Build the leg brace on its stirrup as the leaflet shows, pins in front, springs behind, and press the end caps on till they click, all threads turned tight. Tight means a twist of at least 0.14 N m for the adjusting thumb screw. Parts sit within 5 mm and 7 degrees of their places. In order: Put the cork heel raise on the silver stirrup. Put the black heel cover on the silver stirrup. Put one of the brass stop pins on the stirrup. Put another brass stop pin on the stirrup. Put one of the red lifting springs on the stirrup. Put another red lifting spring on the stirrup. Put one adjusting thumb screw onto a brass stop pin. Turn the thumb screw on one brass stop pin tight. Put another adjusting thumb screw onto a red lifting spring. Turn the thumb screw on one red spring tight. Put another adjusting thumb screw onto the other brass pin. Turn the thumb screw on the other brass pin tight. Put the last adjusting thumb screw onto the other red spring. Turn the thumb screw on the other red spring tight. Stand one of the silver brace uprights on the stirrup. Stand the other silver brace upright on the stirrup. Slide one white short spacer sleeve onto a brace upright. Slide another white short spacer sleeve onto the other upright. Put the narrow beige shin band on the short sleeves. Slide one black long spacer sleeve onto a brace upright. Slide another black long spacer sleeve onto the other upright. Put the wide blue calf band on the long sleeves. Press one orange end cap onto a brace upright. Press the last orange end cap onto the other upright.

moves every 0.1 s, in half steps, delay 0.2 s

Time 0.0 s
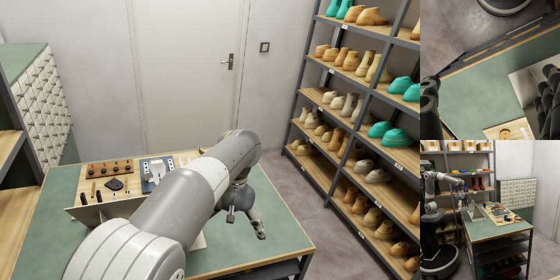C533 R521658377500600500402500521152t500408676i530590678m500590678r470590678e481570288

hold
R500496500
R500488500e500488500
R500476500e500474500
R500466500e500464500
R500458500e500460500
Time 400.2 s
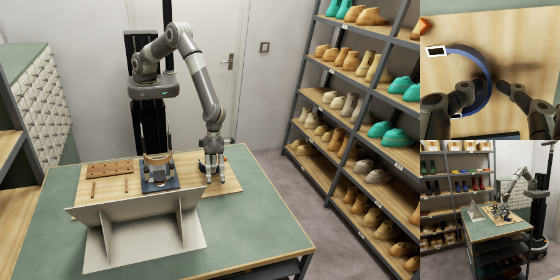C533 R510702499501600495514495401020t500477676i530623659m500520678r470619662e468566563

Rt500506500m500494500
Rt500506500m500494500
Rm500494500
Rt500506500m500494500
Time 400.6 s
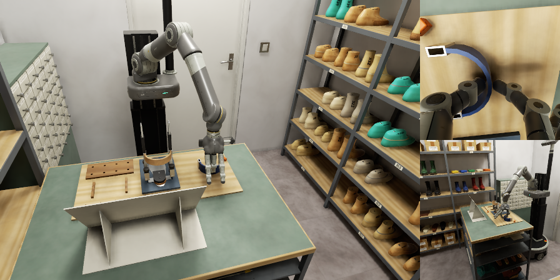C533 R510702499501600495514495401007t500483676i530624657m500513679r470619662e468566563

Rt500503498i500499501m500495497r500505495
Rt500508496i500494505m500487493r500502498
Rt500513493i500493506m500479489r500498501
Rt500514493i500492506m500479489r500495504
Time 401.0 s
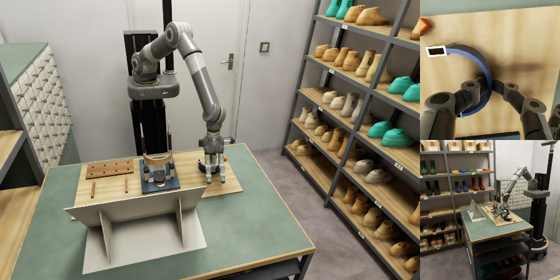C533 R510702499501600495514495401003t500485676i530623658m500511678r470618662e468566563

Rt500514494i500492506m500479490r500495504
Ri500492506r500496503
Ri500492505
Ri500492505r500498502
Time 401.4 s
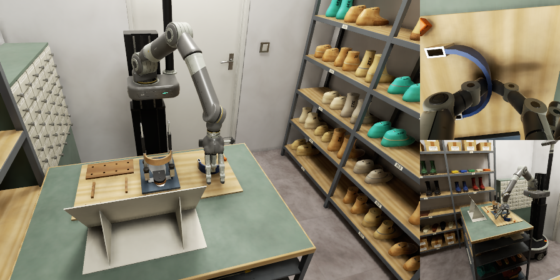C533 R510702499501600495514495401001t500486675i530614665m500510678r470611668e468566563

R500498500i500492505
R499486499i500492505r500498501
R499468496i500492505
R494442484i500491504
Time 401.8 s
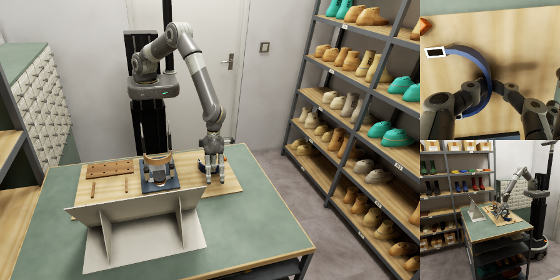C533 R510701499501600495514495401001t500486675i530604671m500510678r470607671e468566563

R488420470
R482408451
R474408437
R465412429
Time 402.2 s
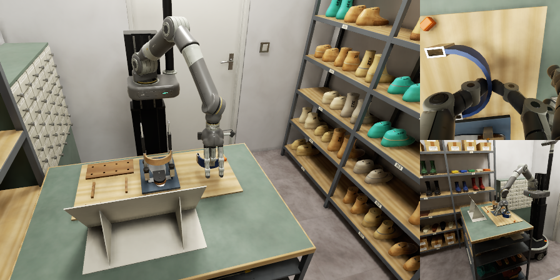C533 R508685493501600494514494401001t500486675i530595676m500510678r470603673e463559565

R456412429
R449414433
R444416437
R439416442
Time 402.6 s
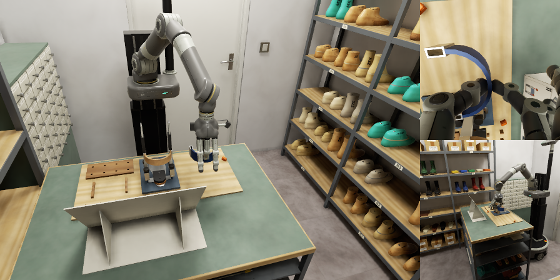C533 R499665477501600495514495401001t500486675i530595676m500510678r470603674e456557561

R434414449
R428414458
R425414466
R425414474
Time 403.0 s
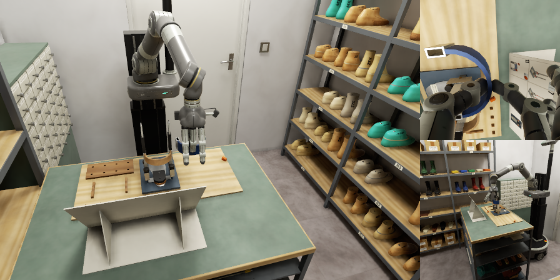C533 R484646466501600495514495401001t500486675i530595676m500510678r470603674e448554559

R421412483
R417414492501498501500
R418416500
R423424508
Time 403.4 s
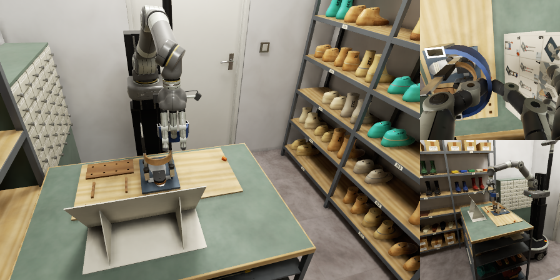C533 R467627462501600495514495401001t500486675i530595676m500510678r470603674e439549560

R433434513
R451454512
R470474509
R486490505
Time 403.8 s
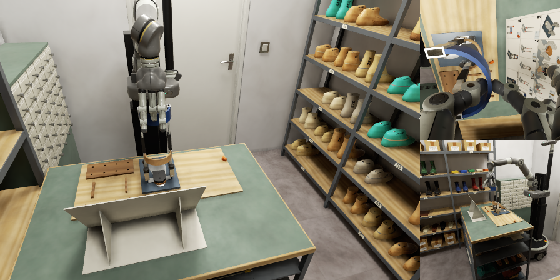C533 R452612464501600495515494401001t500486675i530595676m500510678r470603674e432543564

hold
hold
hold
hold
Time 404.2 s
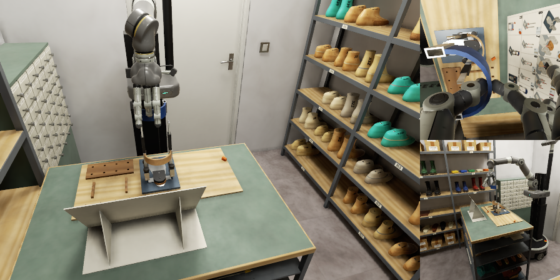C533 R450611465501600495515495401001t500486675i530595676m500510678r470603674e432543565

R503512506500502500500
R507524510
R508538514500504500500
R508546517
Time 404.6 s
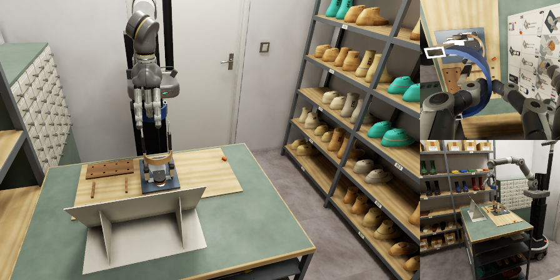C533 R451614466501600495514495401001t500486675i530595676m500510678r470603674e432542566

R505540512500502500500
R503528506
R501522501
R500522500
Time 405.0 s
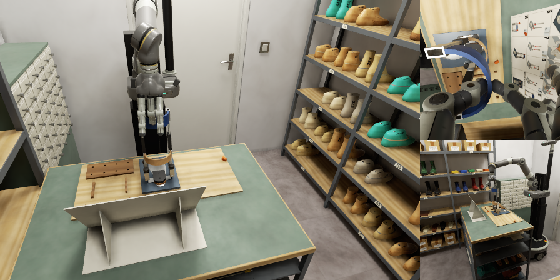C533 R452623468500600495512495401001t500486675i530595676m500510678r470603674e432541567

R500534500
R500548500499500499500
R500548500
R499540501
